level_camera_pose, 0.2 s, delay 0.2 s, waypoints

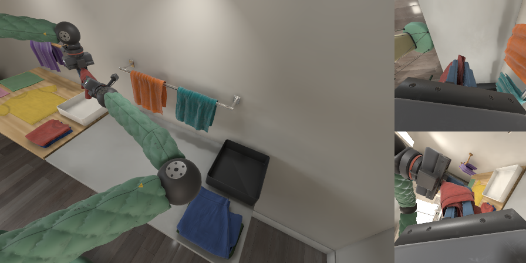R -467 484 786, -69 8 72, 53 74 42, 11. L -503 507 820, 6 100 -7, 73 0 69, 13. Base. Camera 1011, 6 70 71, 100 -9 0
R383621446431508572553574542011 L374627455506600493573500569013 B500500500

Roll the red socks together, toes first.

R385621445432508572553574541011 L374627455505600494573500568009
